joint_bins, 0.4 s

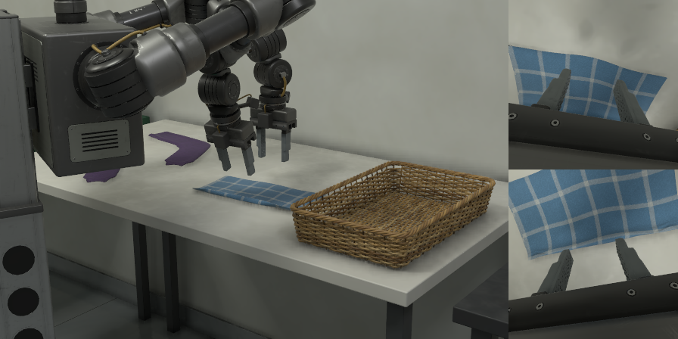R joints 112 -3 -116 124 -57 -13 5, 414 3 85, 27 15 -95, 48 -88 0, 60. L joints 107 5 -118 89 -64 17 22, 543 72 82, 0 1 -100, 47 -88 -1, 60. Torso joints 672. Base. Camera -296 -1560 590, 41 86 -29, 90 -44 -2

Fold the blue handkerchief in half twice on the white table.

102 123 112 111 134 107 114 140 109 124 121 136 140 104 142 139 129 128 128 128
